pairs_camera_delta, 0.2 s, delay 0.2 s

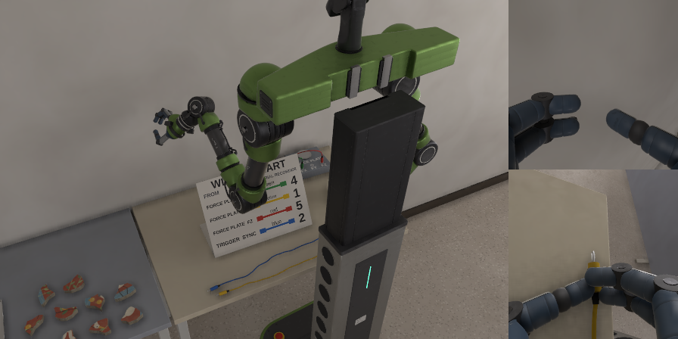R 470 248 1956, 75 48 45, 42 18 -89, 0, tips 0 -8 128, 12 2 127, -12 12 131. L -366 -158 1838, -76 -5 64, -20 97 -15, 22, tips 0 20 129, 12 -19 131, -12 -19 130. Base. Camera 1487, -3 -76 -65

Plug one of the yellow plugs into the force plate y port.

R: position x=-1 y=-19 z=-16 rotation rx=+0.0 ry=+0.0 rz=-0.1 thumb thumb_x=+0 thumb_y=+6 thumb_z=-4 index index_x=+0 index_y=-1 index_z=+0 middle middle_x=+0 middle_y=-12 middle_z=-7 | L: rotation rx=+0.0 ry=+0.0 rz=-0.1 grip=-1 thumb thumb_x=+0 thumb_y=+1 thumb_z=+0 index index_x=+0 index_y=+0 index_z=+0 middle middle_x=+0 middle_y=-1 middle_z=+0 | base forward=+0 left=+0 turn_left=+0.0
